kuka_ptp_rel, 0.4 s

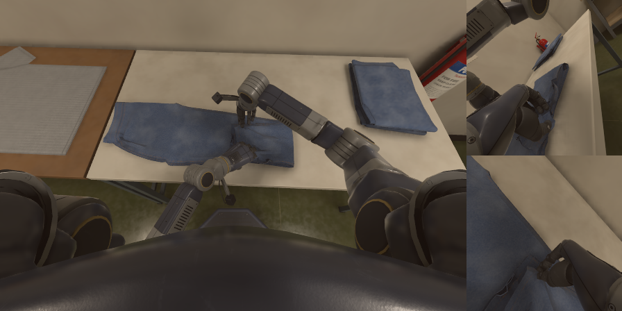R joints 19 51 -74 82 33 -84 50, 497 -35 866, -29 -2 -96, 95 8 -29, 0, tips 14 39 126, 22 48 125, 8 53 126, -13 47 122, -28 49 109. L joints -4 -19 -24 109 25 -37 -52, 350 -51 841, 36 -22 -91, -46 80 -38, 20, tips 12 -30 123, 21 -65 125, 4 -65 125, -12 -59 121, -28 -62 109. Torso joints 621. Base. Head 0 66. Camera 92 0 1459, 41 0 -91, 0 -100 0

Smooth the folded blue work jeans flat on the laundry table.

R: PTP_REL {A1 0.51, A2 -0.79, A3 -0.51, A4 0.42, A5 -0.65, A6 0.28, A7 0.13}
L: PTP_REL {A1 -0.15, A2 -1.30, A3 -0.56, A4 0.71, A5 -1.03, A6 0.67, A7 0.42}
L: GRIP(22.9)
